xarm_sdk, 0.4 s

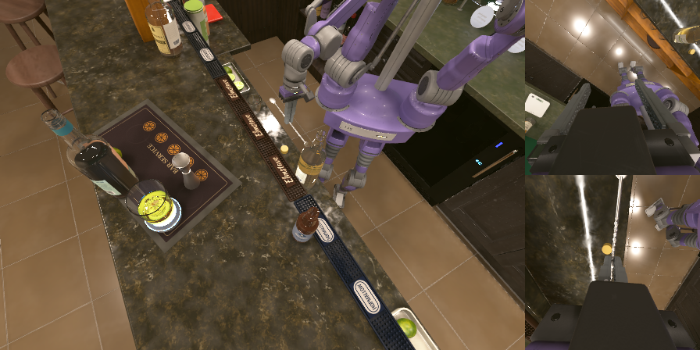R 260 -326 1006, 15 4 -99, -65 75 -7, 5. L 348 204 1395, 0 0 -100, 0 -100 0, 80. Camera 871 -255 1734, -45 -12 -89, -29 96 2
right.set_servo_cartesian([259.9, -325.8, 1006.3, -175.9, 7.9, -138.4])
right.set_gripper_position(50)
left.set_servo_cartesian([347.7, 203.7, 1394.7, -180.0, -0.1, 0.0])
left.set_gripper_position(850)

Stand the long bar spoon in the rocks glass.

right.set_servo_cartesian([308.7, -343.8, 1091.8, -167.3, 17.2, -142.4])
right.set_gripper_position(0)
left.set_servo_cartesian([348.0, 203.7, 1394.6, -180.0, -0.1, 0.0])
